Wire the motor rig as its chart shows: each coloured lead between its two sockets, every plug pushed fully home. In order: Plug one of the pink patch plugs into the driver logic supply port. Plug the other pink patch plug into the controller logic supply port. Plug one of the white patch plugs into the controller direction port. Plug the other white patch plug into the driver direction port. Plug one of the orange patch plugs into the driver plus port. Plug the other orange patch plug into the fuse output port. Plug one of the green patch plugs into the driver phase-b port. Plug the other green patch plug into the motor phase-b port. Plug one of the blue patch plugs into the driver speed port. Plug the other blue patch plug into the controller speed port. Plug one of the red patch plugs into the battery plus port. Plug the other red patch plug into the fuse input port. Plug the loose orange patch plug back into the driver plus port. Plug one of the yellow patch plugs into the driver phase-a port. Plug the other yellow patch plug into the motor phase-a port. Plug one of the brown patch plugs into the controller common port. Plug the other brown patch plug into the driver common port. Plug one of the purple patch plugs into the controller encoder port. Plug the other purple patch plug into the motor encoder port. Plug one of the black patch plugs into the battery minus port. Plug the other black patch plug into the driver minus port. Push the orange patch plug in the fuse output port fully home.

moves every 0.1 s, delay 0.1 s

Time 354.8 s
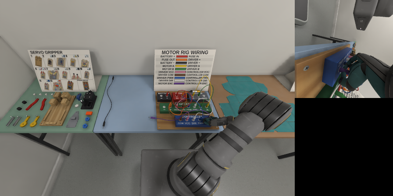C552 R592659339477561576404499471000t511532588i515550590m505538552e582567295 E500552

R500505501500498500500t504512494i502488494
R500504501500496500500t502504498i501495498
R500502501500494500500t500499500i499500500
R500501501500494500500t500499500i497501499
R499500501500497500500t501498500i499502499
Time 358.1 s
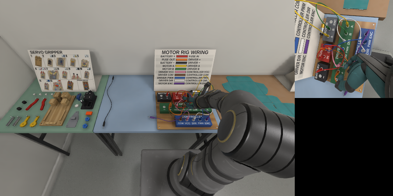C552 R551634353432545558554584498012t514522590i514556592m505536562e544542268 E500552

R464508516512465475500
R463509514512465475500
R462510512511465475500
R461511509511465475500
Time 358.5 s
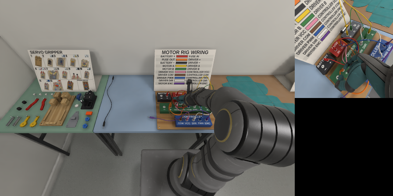C552 R539637357428559537569565532012t514522590i514556592m505536562e543542271 E500552

R460512508511465475500
R459514506510465475500
R459516505510465475500
R462518501508467476500
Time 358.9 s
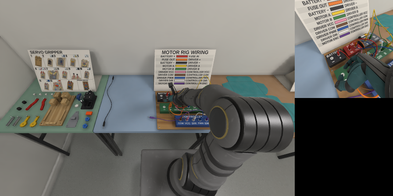C552 R528641358435573521567543560012t514522590i514556592m505536562e543543273 E500552

R466519497507469478500
R471521489505471479500
R477524477503473480500
R482526467502474480500
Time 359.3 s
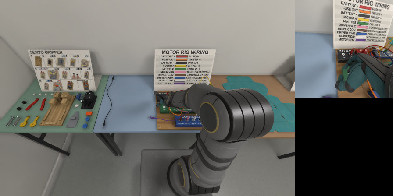C552 R518648356449586506551524583012t514522590i514556592m505536562e540544278 E500552

R488533464500476481500
R492541468499479482500e473508515
R495544477498484486500
R496538487
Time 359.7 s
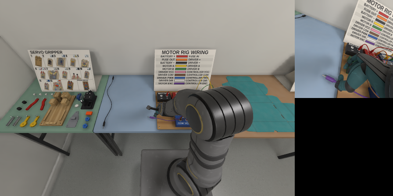C552 R515659346468595496532515594012t514522590i514556592m505536562e534545280 E500552

R497526495
hold
R500506500
hold
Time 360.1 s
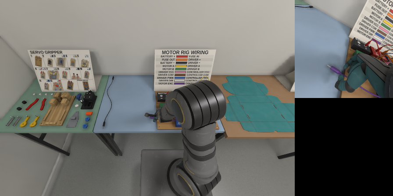C552 R514667343473596493527514595012t514522590i514556592m505536562e528549287 E500552

hold
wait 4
R502500501
hold
hold
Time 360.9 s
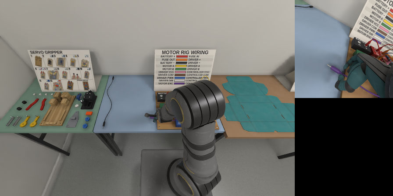C552 R514667343473596493527514595012t514522590i514556592m505536562e528549287 E500552

hold
R499501501
R492506503501499502500
R486511505501499505500
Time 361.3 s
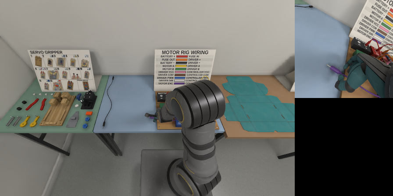C552 R514668344473596494527514595012t514522590i514556592m505536562e528549288 E500552

R486513504501499505500
R491511503
hold
hold
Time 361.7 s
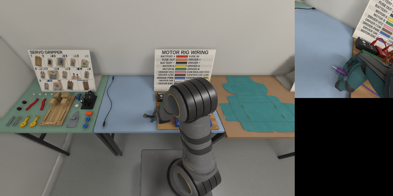C552 R510671345469595494526514596012t514522590i514556592m505536562e527551292 E500552

R500501500
hold
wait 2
R501500501504500499500t500502500i500497500
R501501503507500498500t500505500i500495500
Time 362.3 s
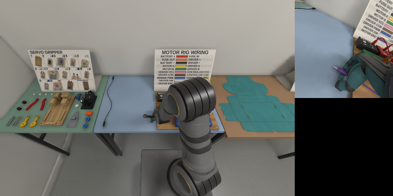C552 R510672345469595494526514596012t514522590i514556592m505536562e527552293 E500552

R501501503507500498500
Ri501495500
Rt500502500i501495500
R501499500i501495500
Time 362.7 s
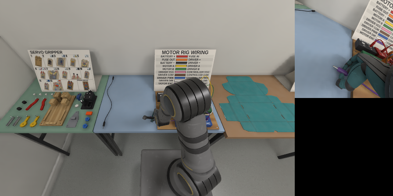C552 R510672346470596500526508596005t515526590i515551592m505536562e525552293 E500552

R501495500i500495500
R501490500t500500499i500498499
R501483500t501504498i501496497m500500498
R501478500t501508496i501493495m500500497
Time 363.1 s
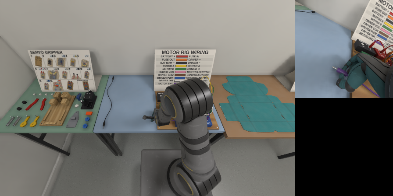C552 R510670346470596501526507596003t514526590i515548592m505536562e525551291 E500552

R501481500
R500488500t501510496i501492496m500500497
Rm500500497
hold
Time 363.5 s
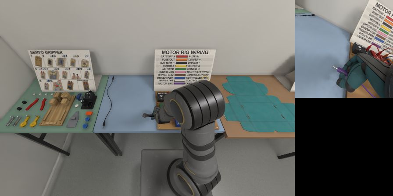C552 R510665346470596501526507596001t514528590i516547591m505537559e527549287 E500552

Rm500500497
hold
R501497501t502510495i502490495m500500497
R501485501t502516491i503485490
R501470503501500499500t503517490i504484489m500501498
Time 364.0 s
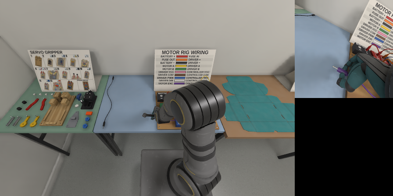C552 R510665346470596501526507596001t514528590i516547591m505537555e527548286 E500552

R497456514503498497500t503518490i504483489
R493448526506495496500m500501499
R493445538513490491500
R498444546520486486500t503518490
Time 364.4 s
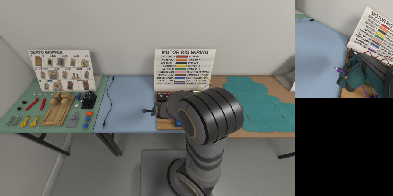C552 R509652350474596504524503597001t514529590i516546591m505538553e530544276 E500552

R512448548526484479500
R527453547529484474500
R543461543530485470500
R555469539529486468500
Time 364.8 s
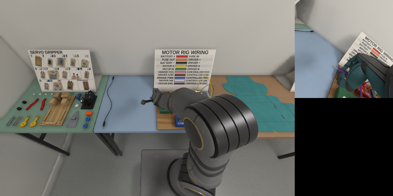C552 R512638364489597523508478597001t514529590i516546591m505538553e532544273 E500552

R565476534528486467500
R572481527527485466500
R578484517525482467500
R582486506524478468500
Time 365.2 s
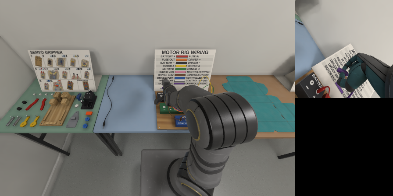C552 R535628377519581555477449583001t514529590i516546591m505538553e532545278 E500552

R582488496522473471500
R578493488520469474500
R571497487516464478500
R565502491513461480500
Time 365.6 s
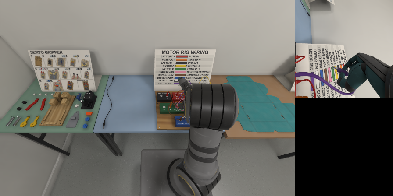C552 R560622378523558578440445558001t514529590i516546591m505538553e534550292 E500552

R560506499510460481500
R555509506509460480500e552555558
R552509511507461478500e562550539
R550509514507462476500e567544522
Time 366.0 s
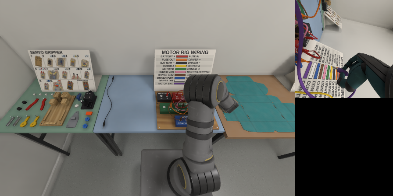C552 R578623378498545589412457520001t514529590i516546591m505538553e548566312 E500552

R551511517506465473500e569542510
R552515519505468471500e569545502
R548526518504477476500e560550500
R541539516503486483500e549554499
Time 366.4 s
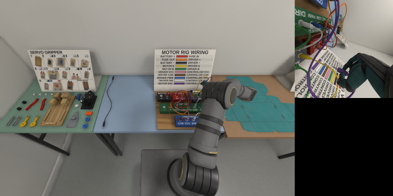C552 R591627383478544587403480486001t514529590i516546591m505538553e564576315 E500552

R528544511
R515541507
R506529503
hold
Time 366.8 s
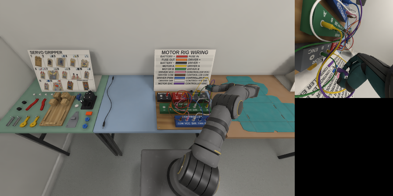C552 R601641387473545585404494473001t514529590i516546591m505538553e578593314 E500552

hold
hold
hold
hold
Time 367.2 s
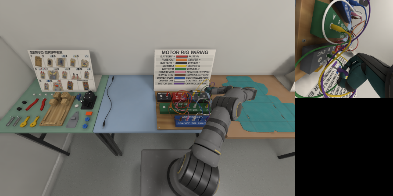C552 R602643387474545585404495473001t514529590i516546591m505538553e578594314 E500552

hold
hold
R499500500
hold
hold
R499499500
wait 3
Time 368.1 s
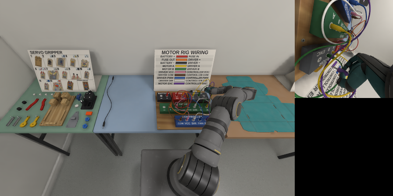C552 R601643387474545585404495473001t514529590i516546591m505538553e578593315 E500552

R500508500502500501500
R499517499503500502500
R499525499504500504500
R499526499504500504500
R500521499
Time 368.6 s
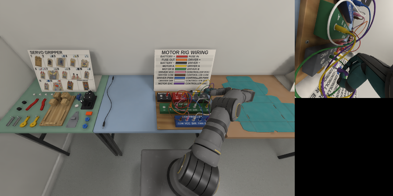C552 R601648387473542587404493473001t514529590i516546591m505538553e579598315 E500552

R500515499
hold
hold
hold
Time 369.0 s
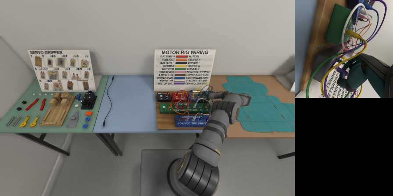C552 R601653386472539588404492473001t514529590i516546591m505538553e580601314 E500552

hold
R500500501
R500501501
R500502501
R500504500
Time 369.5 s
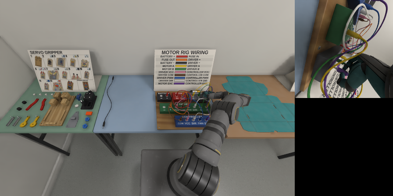C552 R601653387472540588404492473001t514529590i516546591m505538553e580601314 E500552

R500505499
R501506498
hold
hold
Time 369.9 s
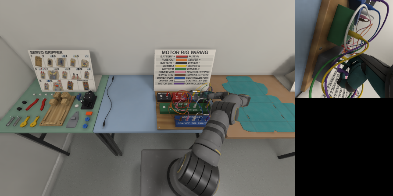C552 R601654387472539588404492473001t513529590i516546591m505538553e581602314 E500552

hold
hold
R501500500
R501494500
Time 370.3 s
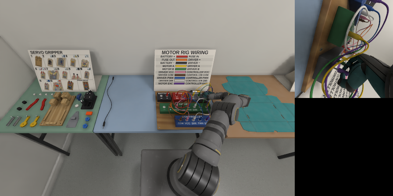C552 R601654386472539588404492473001t513529589i516546591m505538553e581602314 E500552

R501486501
R500478501
R500472500
R500471500
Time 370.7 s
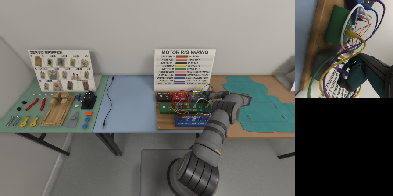C552 R601650386472540587404492473001t514529590i516546591m505538553e580598314 E500552

R500478500
hold
hold
hold
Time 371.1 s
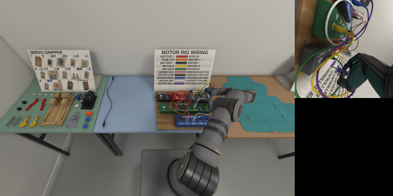C552 R601643386472540588404492473001t514529590i516546591m505538553e579595314 E500552

hold
hold
R499508500
R499516501
R499523501
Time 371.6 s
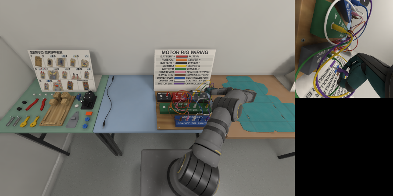C552 R601644386472540588404492473001t514529590i516546592m505538553e579595314 E500552

R499525501
R499521500
R499515500
hold
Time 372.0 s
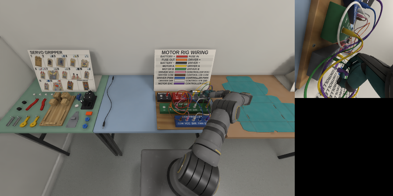C552 R601651386472539588404492473001t514529590i516546591m505538553e580600314 E500552

R500503500
hold
hold
hold
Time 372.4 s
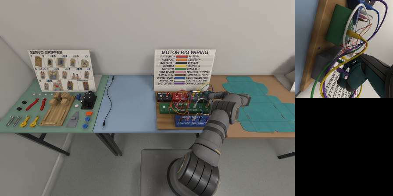C552 R601653386472540588404492473001t514529590i516546591m505538553e580601314 E500552

R500500500
R500501500
R500502500
R500504500
R500505500
R501506500
Rt505518490
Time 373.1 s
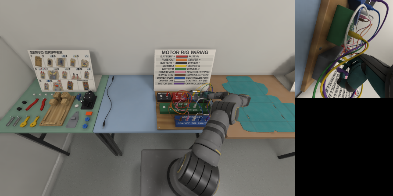C552 R601654386472539588404492473001t514529590i516546591m505538553e581602314 E500552

hold
hold
hold
hold
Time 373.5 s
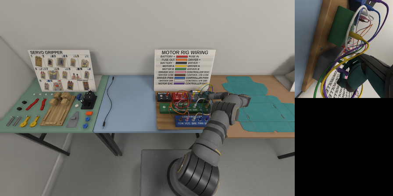C552 R601654387472539588404492473001t514529590i516546591m505538553e581602314 E500552

R500500500
R500495500
R500486501
R500478501
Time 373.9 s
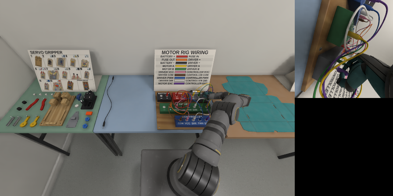C552 R601653386472540587404492473001t515529590i516546591m505538553e581602314 E500552

R500471500
R500471500
R500479500
R500488500
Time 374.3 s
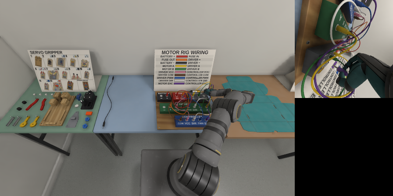C552 R601644386472540588404492473001t517529590i516546592m505538553e579595314 E500552

hold
hold
hold
R499507501500499496500
R499515502501499492500
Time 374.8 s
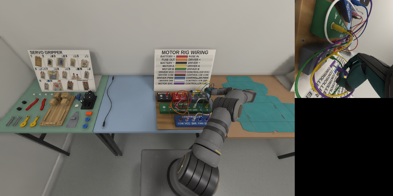C552 R601644386472540587404492473001t517529590i516546592m505538553e579595314 E500552

R498522502501500489500
R498524502501500488500
R498520501501500491500
R499514500
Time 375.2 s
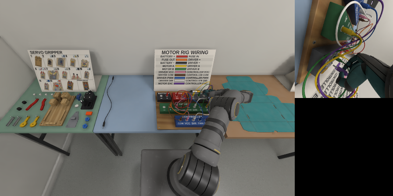C552 R601650387477542588404504473001t517529590i516546592m505538553e577595316 E500552

R499508500
Rt501517491i504483487
hold
hold
